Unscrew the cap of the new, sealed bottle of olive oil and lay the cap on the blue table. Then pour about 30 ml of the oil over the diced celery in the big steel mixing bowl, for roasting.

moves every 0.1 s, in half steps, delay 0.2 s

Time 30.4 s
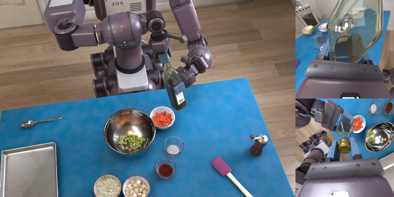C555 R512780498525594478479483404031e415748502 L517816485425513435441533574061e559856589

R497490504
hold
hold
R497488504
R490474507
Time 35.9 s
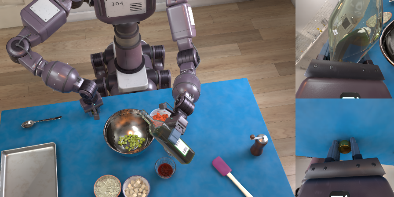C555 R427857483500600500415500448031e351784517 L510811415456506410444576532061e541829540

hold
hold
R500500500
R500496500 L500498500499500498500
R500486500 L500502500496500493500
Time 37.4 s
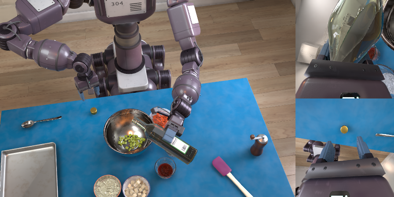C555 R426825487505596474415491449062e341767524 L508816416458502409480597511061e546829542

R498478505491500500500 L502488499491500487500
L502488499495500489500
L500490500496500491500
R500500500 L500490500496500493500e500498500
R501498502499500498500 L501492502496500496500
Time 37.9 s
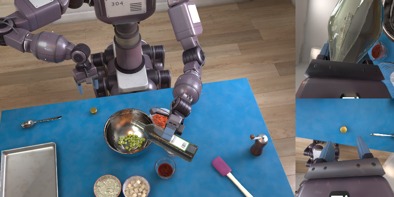C555 R425819488506594467414488450062e339764526 L508814416459501409492600505061e548828541

R501498502 L501494502496500497500
L501496502499500498500
hold
hold
hold
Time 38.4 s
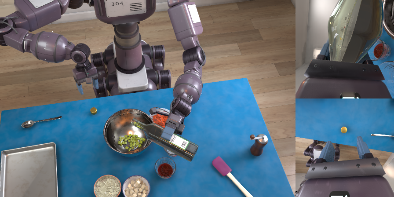C555 R425819488507594466414488450062e339764526 L508813416458501409495600503061e549827541

hold
hold
hold
hold
hold
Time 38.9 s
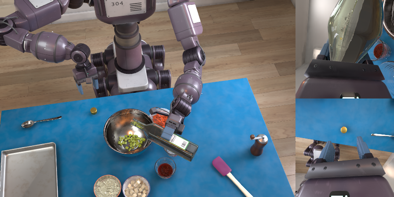C555 R425819488507594466414488450062e339764526 L508813416458501409495600503061e548827541

hold
hold
hold
hold
hold
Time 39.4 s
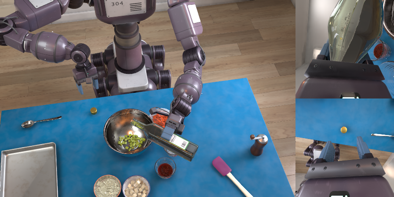C555 R425819488507594466414488450062e339764526 L508813416458501409495600503061e548827541

hold
hold
hold
hold
hold
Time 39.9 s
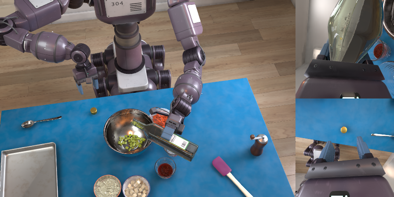C555 R425819488507594466414488450062e339764526 L508813416458501409495600503061e548827541

hold
hold
hold
hold
hold
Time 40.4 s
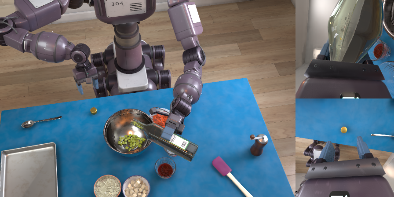C555 R425819488507594466414488450062e339764526 L508813416458501409495600503061e548827541

hold
hold
hold
hold
hold
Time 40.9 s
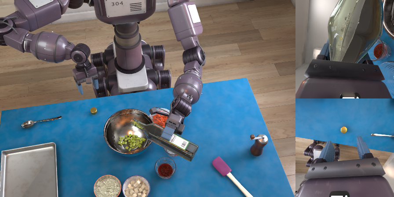C555 R425819488507594466414488450062e339764526 L508813416458501409495600503061e548827541

hold
hold
hold
hold
hold
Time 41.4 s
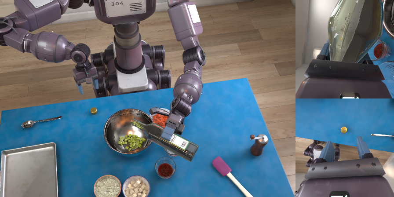C555 R425819488507594466414488450062e339764526 L508813416458501409495600503061e548827541

hold
hold
hold
hold
hold
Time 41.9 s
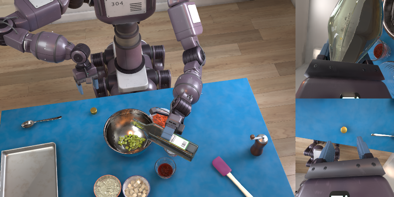C555 R425819488507594466414488450062e339764526 L508813416458501409495600503061e548827541

hold
hold
hold
hold
hold
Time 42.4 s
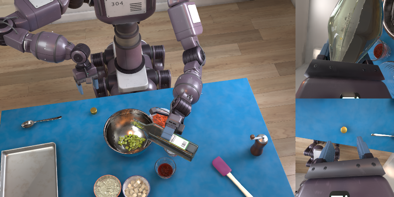C555 R425819488507594466414488450062e339764526 L508813416458501409495600503061e548827541

hold
hold
hold
L498494501498500496500
hold
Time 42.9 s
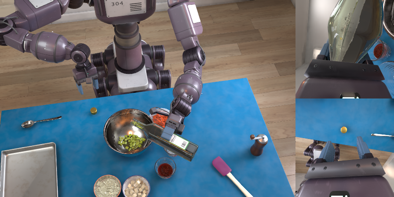C555 R425819488507594466414488450062e339764526 L508813416458501409495600503061e548827541

L501494502
L501496502
hold
hold
hold
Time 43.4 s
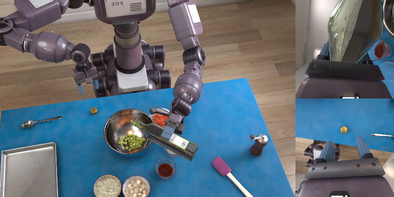C555 R425819488507594466414488450062e339764526 L508813416458501409496600503061e549827541

hold
hold
hold
hold
hold
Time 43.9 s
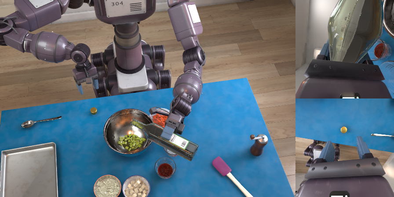C555 R425819488507594466414488450062e339764526 L508813416458501409496600503061e549827541

hold
hold
hold
hold
hold
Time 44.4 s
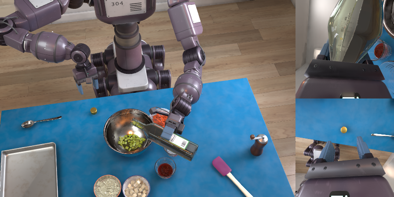C555 R425819488507594466414488450062e339764526 L508813416458501409496600503061e549827541

L500502500502500504500
L498506501504500509500
L497510504508500516500
L497508504511500521500
L502504499513500527500
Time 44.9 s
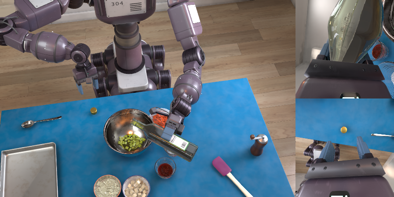C555 R425819488507594466414488450062e339764526 L508814416458501409491599506061e548828541

L509496496517500530500
L512488496517502530500
L510482502517502530500
L513480509519504529500
L520480517520508526500
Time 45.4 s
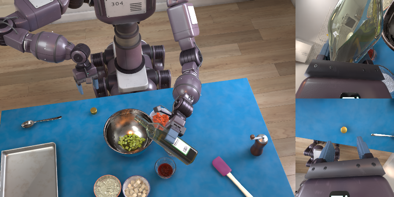C555 R425819488507594466414488450062e339764526 L510814415457504410461589523061e544829541

L530480530522514522500
L538480539523518520500
L546480547521522516500e544500516
L548482552521524514500
L549482554521524514500
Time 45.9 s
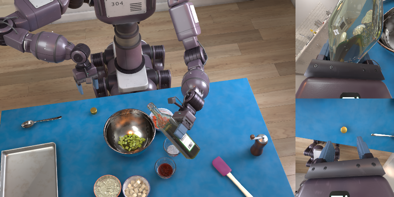C555 R425819488507594466414488450062e339764526 L519810424444513418448571547061e552830544

L549480554522526513500
L549484554523526515500
L549488554523524515500
L549492554523524515500
L548490552521526514500
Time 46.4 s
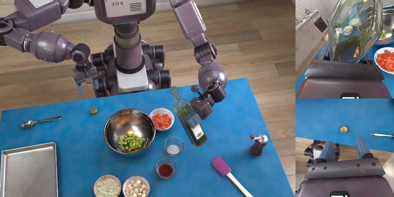C555 R425819488507594466414488450062e339764526 L532806438425519437452549573061e565827549

L548494552521526514500
L548498552523524515500
L548502552523524515500e520490508
L548504552521526516500
L548512552521526516500
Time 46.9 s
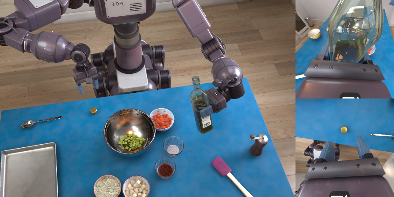C555 R425819488507594466414488450062e339764526 L544805451411518458464526589061e572825552

L549520549523524515500
L541536542520520513500
L532550533514516511500
L519560520508510507500
L508556507504504503500
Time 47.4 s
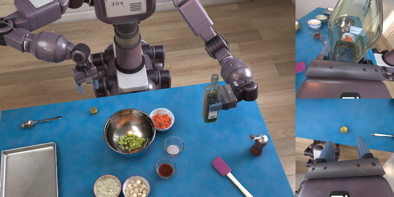C555 R425819488507594466414488450062e339764526 L556812464402511481481503598061e577823555

L502546504
L501534502
L501524502
L500514500
hold
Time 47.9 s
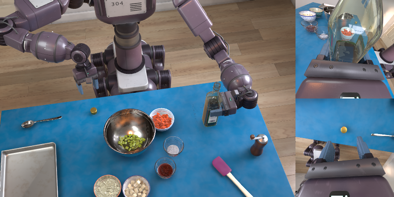C555 R425819488507594466414488450062e339764526 L558825466402509484484500599061e576825555

hold
hold
hold
L500498500499500498500
hold
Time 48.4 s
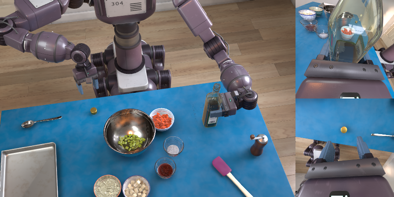C555 R425819488507594466414488450062e339764526 L558826466402510484484500599061e575825555

hold
hold
L500498500
hold
hold
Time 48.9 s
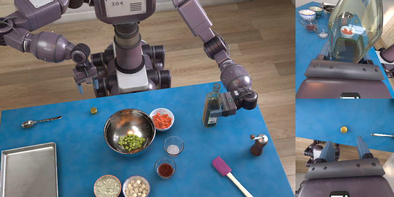C555 R425819488507594466414488450062e339764526 L558826466402510484484500599061e575825555

hold
L500498500499500498533
L500500500500500500500
hold
hold
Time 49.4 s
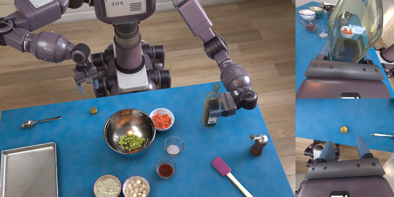C555 R425819488507594466414488450062e339764526 L558826466402510485484500599061e575825555

hold
hold
R500500500
L508500503501500502500
L520500504
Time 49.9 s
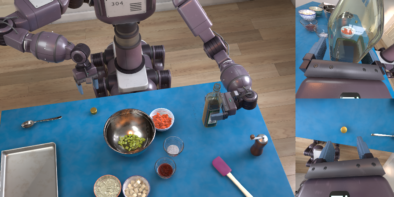C555 R425819488507594466414488450062e339764526 L558826466402510484484500599094e575825555

L543498505
L570496510
L583484519501496497500
L582470530502492495500
L564456539503486492500
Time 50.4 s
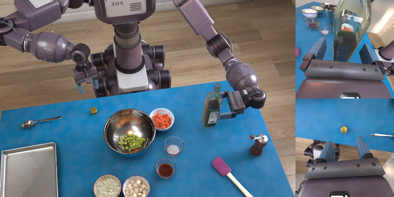C555 R425819488507594466414488450062e339764526 L570825468402509484484500599094e578821554

L538442544504480489500
L519436547504478489500
L513438545502478490500e533520571
L512448537503482492500
L508466525502488495500
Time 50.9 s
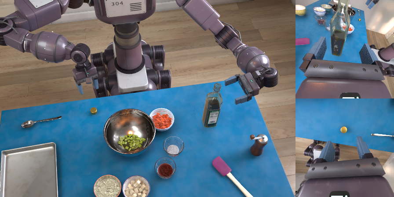C555 R425819488507594466414488450062e339764526 L583810480408520467466500594094e592822573

L504480513501492497500
L501492506
hold
hold
hold
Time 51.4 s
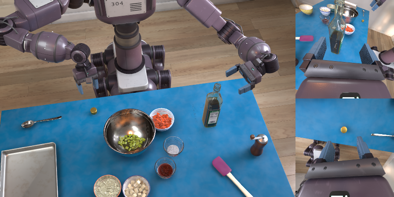C555 R425819488507594466414488450062e339765526 L584805484411523461459500591094e595822579

hold
hold
L501500497
hold
hold
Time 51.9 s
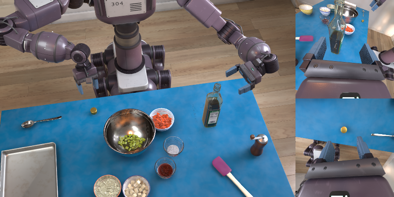C555 R425819488507594466414488450062e339764526 L584805483411523461459500591094e595822578

L497508495500502500500
L496518487499506503500
L492534475497514508500
L489548465496518511500
L488558457496520511500
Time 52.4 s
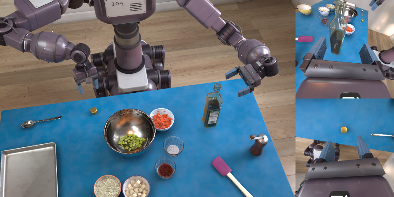C555 R425819488507594466414488450062e339764526 L583808481409521464463499593094e594822576

L484558454496522511500
L470554457497520508500
L454546462498516505500
L440530474499510503500
L428514482499504503500
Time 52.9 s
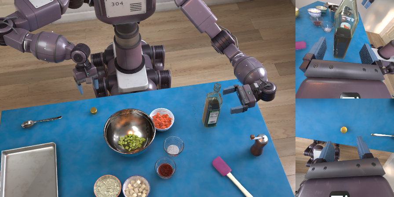C555 R425819488507594466414488450062e339764526 L576824469402510483483500599094e582817555

L432508489
L445504492500500500460
L462502495500500500460
L476500496500498500460
L490502498
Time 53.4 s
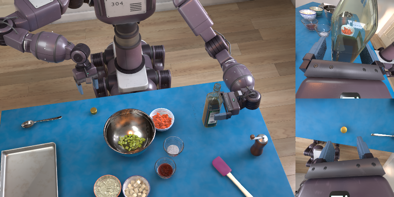C555 R425819488507594466414488450062e339764526 L561826466402509485485500599094e577823555

L498502501500500500460
L500500500500500500460
L500500500500500500490
L500500500500500500490
L500500500500500500490
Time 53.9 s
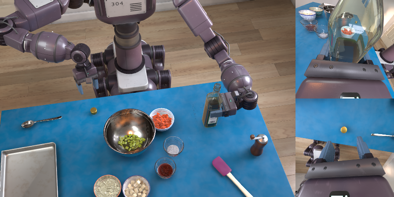C555 R425819488507594466414488450062e339764526 L558826466402509484484500599061e576825556

hold
hold
L500488500
L500476500
L500454500
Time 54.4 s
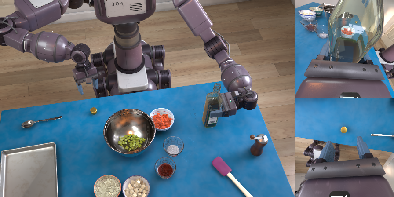C555 R425820488507594466414488450062e339765526 L558826466402509484484500599061e576825556

L500442500e502488495
L500448500
L498466501
hold
L500492500
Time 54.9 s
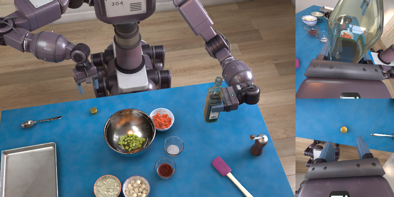C555 R425819488507594466414488450062e339764526 L558815466402509484484500599061e577823555

L500496500
hold
hold
L493492495497498499500
L485484487494494496500
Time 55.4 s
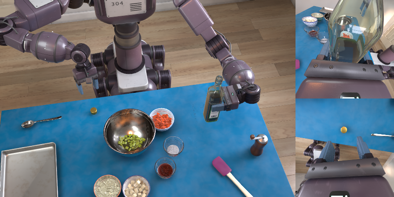C555 R425819488507594466414488450062e339764526 L558814466402509484484500599061e578823555

L473472473489488492500
L461464462486482489500
L452462453480478487500
L451464451479476486500
L452468448479474486500
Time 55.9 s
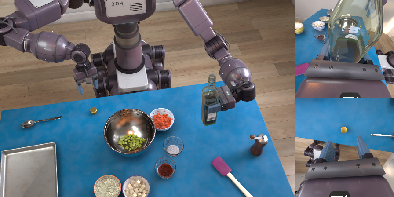C555 R425819488507594466414488450062e339764526 L552808459405514473474511596061e576822554

L450472449478474487500
L450478449478476487500
L450482449479476484500
L450488449479474484500e467510483
L451494451478474487500e463512485
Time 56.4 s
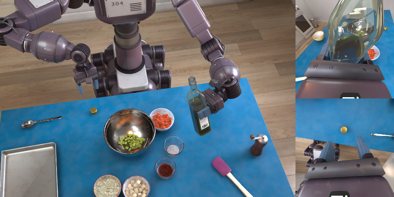C555 R425819488507594466414488450062e339764526 L537801443418518447455537582061e570823549

L451500451478476487500e463510485
L453504450478476487500
L453512450479474486500
L452516448479474486500
L451522451477474485500
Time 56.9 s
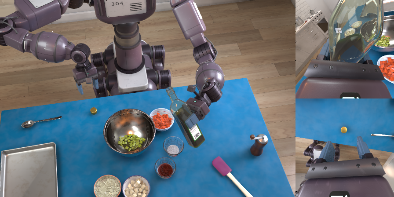C555 R425819488507594466414488450062e339764526 L523802429435515426445558560061e559826545

L453526454479476484500
L460526460482478487500
L467520465484482490500
L478516478489488492500
L487510487493492495500
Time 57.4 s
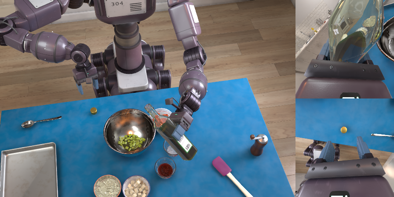C555 R425819488507594466414488450062e339764526 L512809416453507412443574536061e547827541

hold
L496500500
L498496501
hold
hold
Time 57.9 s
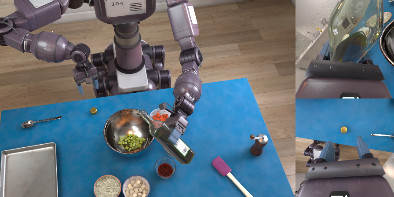C555 R425819488507594466414488450062e339764526 L510811415456506410444576532061e544828540

hold
hold
L501496502
hold
hold
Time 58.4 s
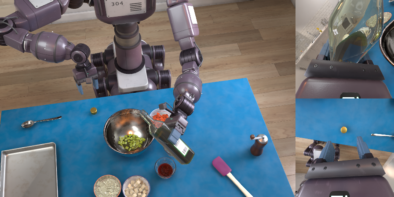C555 R425819488507594466414488450062e339764526 L510811415456506410444576532061e545828540

L499496503
hold
L500498500497500495500
L500504500495500489500
L500508500490500485500
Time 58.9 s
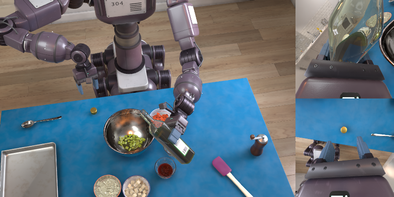C555 R425819488507594466414488450062e339764526 L510811415456506410445577532061e545828540

L499512503487500479500
L499512503487500478500
L499512503487500478500
L496508502486498476500
L493506504487498475500e502504504
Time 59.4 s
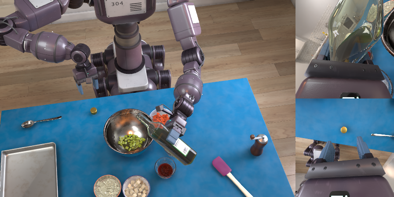C555 R425819488507594466414488450062e339764526 L510814415457504410458587524061e547827541

L492502506487500475500e502504504
L492498506487502478500
L494494505487500478500
L496492502487500478500
L500492500488500481500
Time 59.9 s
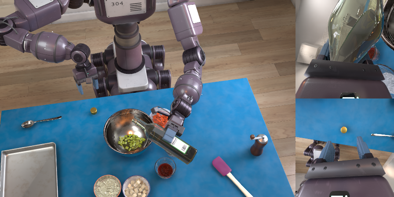C555 R425819488507594466414488450062e339764526 L508816416458502409481597511061e549828541

L503488501492500484500
L501486502494500487500
L500484500493500490500
L500488500494500492500
L500492500496500493500
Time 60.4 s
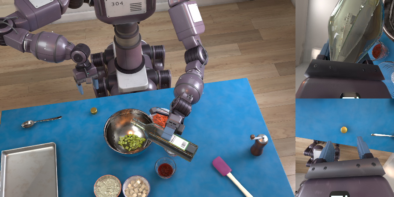C555 R425819488507594466414488450062e339764526 L508814416458501409493600504061e551826541

L500492500
hold
hold
hold
hold
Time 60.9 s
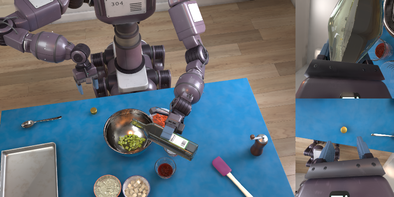C555 R425819488507594466414488450062e339764526 L508812416458501409497600502061e552825540

hold
hold
hold
hold
hold
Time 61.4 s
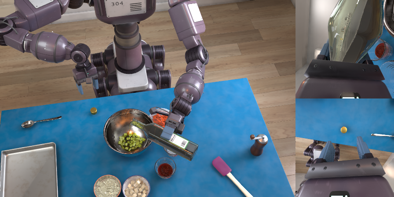C555 R425819488507594466414488450062e339764526 L509812416458501409497600502061e552825540

hold
hold
hold
hold
hold
